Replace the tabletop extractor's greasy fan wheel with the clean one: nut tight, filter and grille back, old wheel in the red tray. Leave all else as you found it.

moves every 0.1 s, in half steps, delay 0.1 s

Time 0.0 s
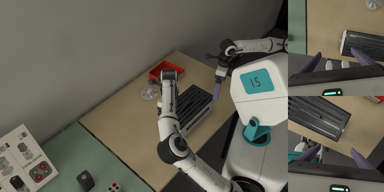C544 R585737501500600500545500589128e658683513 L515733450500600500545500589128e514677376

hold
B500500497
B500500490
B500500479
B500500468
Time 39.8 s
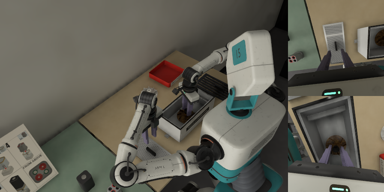C544 R544766490500600501468499595037e603702535 L494748435500600500570500572042e471701366

R500500500500596500500e506482498
R500500500500604500500
R500500500500604500500
R500500500500604500500e505478497
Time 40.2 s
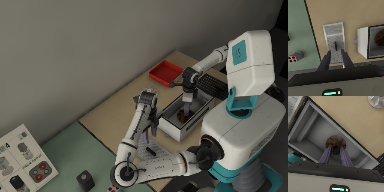C544 R543766490500600501541499591037e603698534 L494748435500600500570500572042e471701366

R500500500498606501500
R500498500501606502500
R500500500500604500500e506474492
R499500498498604501500
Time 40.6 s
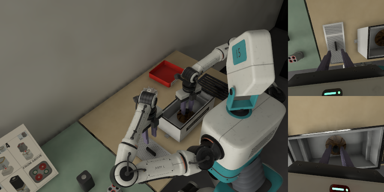C544 R544766490500600500594499534037e604693533 L494748435500600500570500572042e471701366

R500500500500606500500
R501500502500606500500
R500500500500604500500
R502500499500604500500e505472488
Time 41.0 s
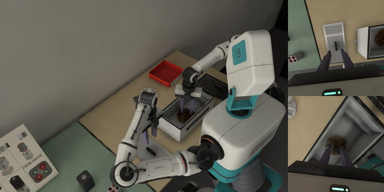C544 R544766490501600500590499456037e605689531 L494748435500600500570500572042e471701366

R500498500501604502500
R500500500500606500500
R500500500500606500500
R498500501500604500500e504468482
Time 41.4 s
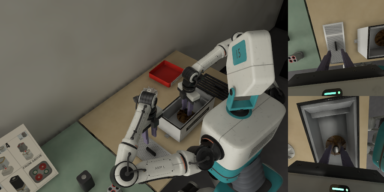C544 R544766490500600500530500405037e606683528 L494748435500600500570500572042e471701366

R499500498500604500500
R500500500501604502500
R500500500501604502500
R500500500500606500500e504466474
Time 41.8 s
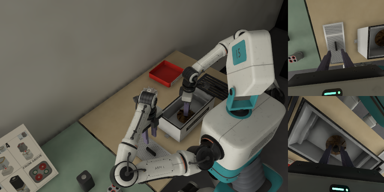C544 R544766490500600500453500412037e607676524 L494748435500600500570500572042e471701366

R500500500500606500500
R500498500500604500500
R502500499500604500500
R500500500500604500500e499464463
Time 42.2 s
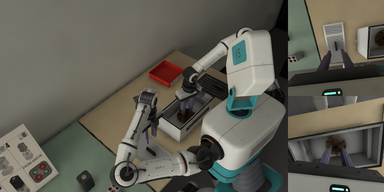C544 R544766490500600500404500473037e607668517 L494748435500600500570500572042e471701366

R500500500500604500500
R500500500500604500500
R500500500500604500500
R500500500500606500500
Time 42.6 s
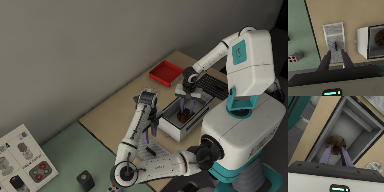C544 R543766490500600500413499550037e606661508 L494748435500600500570500572042e471701366

R500500500500606500500
R500500500500604500500
R500498500500580500500e494478448
R500498500500538500500
